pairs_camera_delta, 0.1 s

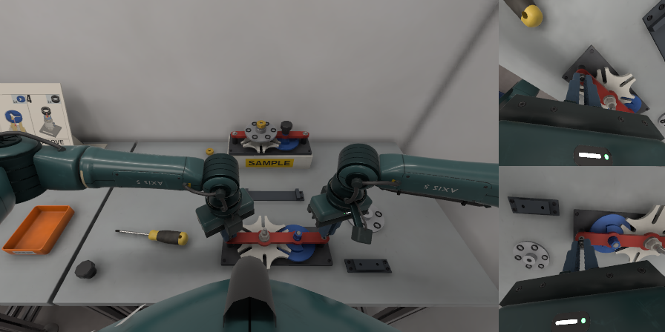R 180 148 525, 0 71 71, -96 20 -20, 10. L -48 161 537, 0 69 72, 86 -36 35, 10. Base. Head 0 46. Camera 565, 0 -70 -72

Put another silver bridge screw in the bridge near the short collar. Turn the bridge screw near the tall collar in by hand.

R: position x=+1 y=+8 z=+8 grip=-10 | L: position x=+0 y=+0 z=+0 rotation rx=+0.0 ry=-0.1 rz=+0.1 grip=-10 | base forward=+0 left=+0 turn_left=+0.0 | head pan=+0.1 tilt=-0.1
